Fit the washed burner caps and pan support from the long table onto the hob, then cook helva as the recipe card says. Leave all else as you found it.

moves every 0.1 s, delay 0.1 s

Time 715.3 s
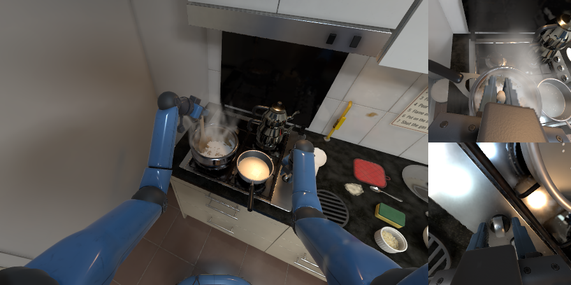C550 R590708368500600501443499582043e568640291 L492637410548566558577500436014e454631304 E500550

hold
hold
hold
R500499499500500500460 L507499488
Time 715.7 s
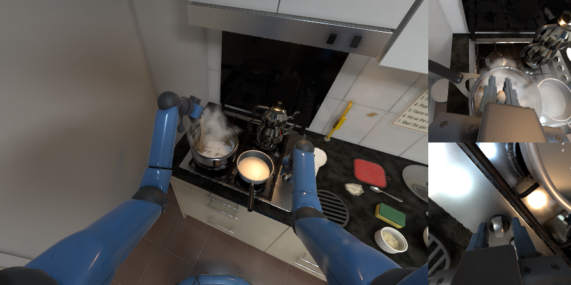C550 R590708368500600500443500582043e568640291 L492637410548566558577500436014e454631304 E500550

R500499499500500500460 L515499478
R500500500500500500460 L520500477
L523499482
L523499489
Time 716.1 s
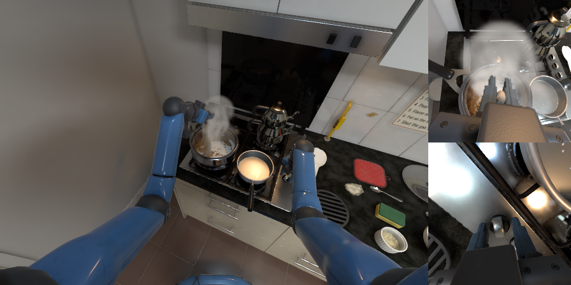C550 R590708368500600500443500582024e568640292 L501637401548566558577500436014e457636298 E500550

R500499500500500500469 L522500495
L520500501
L516500506
L511500509
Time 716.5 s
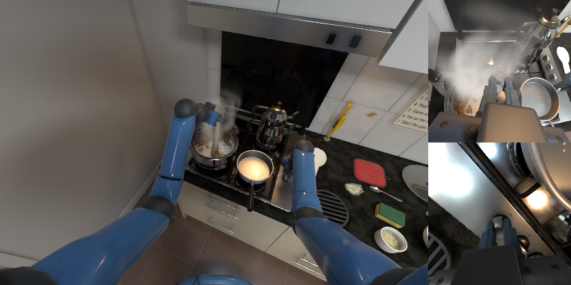C550 R590708368500600500443500582017e568640291 L508637401548566558577500436014e461635299 E500550

L506499510
L503499510
L501500510
L499499510
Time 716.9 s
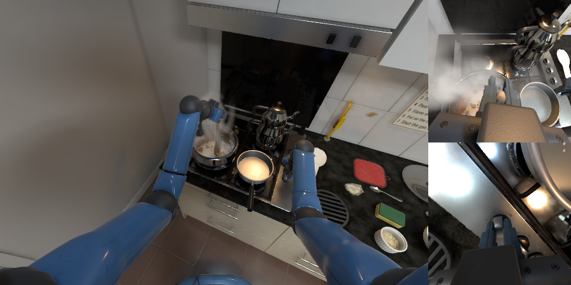C550 R590708368500600500443500582017e568640291 L510637407548566558577500436014e462632302 E500550

L497499510
L496500511
L495499512
L493500512
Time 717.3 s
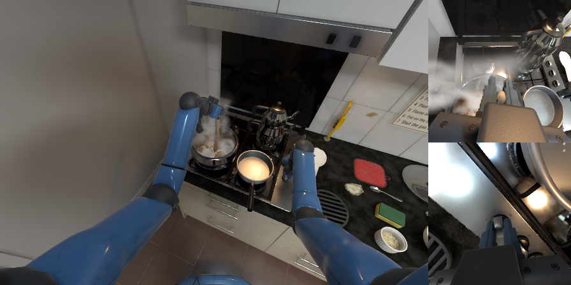C550 R590708368500600500443500582017e568640291 L509637411548566558577500436014e462629305 E500550

L490499512
L486499512
L482500511
L480500508
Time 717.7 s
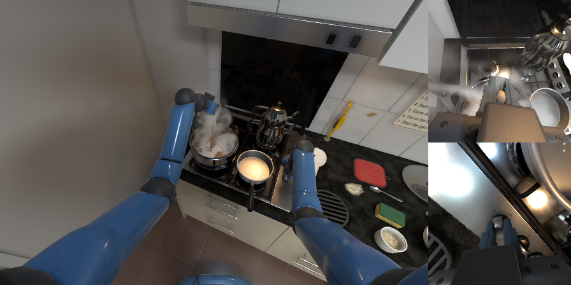C550 R590708368500600500443500582017e568640291 L502637417548566558577500436014e459626309 E500550

L479500503
L478500497
L480500491
L485499485
